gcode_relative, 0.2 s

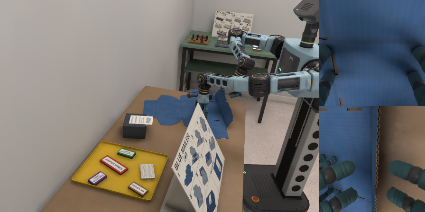R 387 -81 85, 37 0 -93, -93 0 -37, 34, tips 19 -25 110, 19 25 110, -19 25 110, -19 -25 109. L 541 14 15, 0 0 -100, 0 -100 0, 100, tips 19 58 131, 19 -58 131, -19 -58 131, -19 58 131. Base. Camera 817 1330 795, -2 -87 -49, -100 1 4

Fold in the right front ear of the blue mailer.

T1 G91 G1 X0.3 Y-20.9 Z0.1 A0.4 B1.5 C-0.5 S46.3
T1 M100 (thumb) 0.0 -10.8 7.9
T1 M100 (index) 0.0 10.3 7.8
T1 M100 (middle) 0.0 10.3 7.7
T1 M100 (ring) 0.0 -9.7 7.8
T2 G91 G1 X0.0 Y0.0 Z0.0 A0.0 B0.0 C0.0 S98.2
T2 M100 (index) 0.0 0.5 1.3
